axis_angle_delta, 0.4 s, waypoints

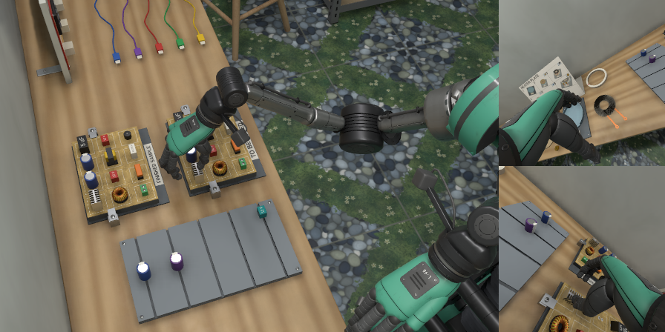R 573 -501 66, -1 -1 -100, 99 -16 -1, 35, tips 14 24 124, 24 74 126, 6 75 125, -10 40 66, -21 39 60. L 490 11 277, 0 0 -100, -100 0 0, 96, tips 15 12 123, 21 -106 124, 4 -106 125, -13 -107 122, -28 -104 102. Base. Camera 832 210 1104, -29 -51 -81, -87 49 1

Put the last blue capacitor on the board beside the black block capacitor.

right position: 4.3 3.9 2.3; rotation: 0.02 -0.59 -0.81 0.7; gripper: 4.8; thumb: 0.1 -0.9 0.1; index: 0.0 0.3 0.0; middle: 0.0 0.3 0.0; little: 0.0 0.0 0.0
left position: 0.1 -0.1 0.1
base: 0.0 0.0 0.0
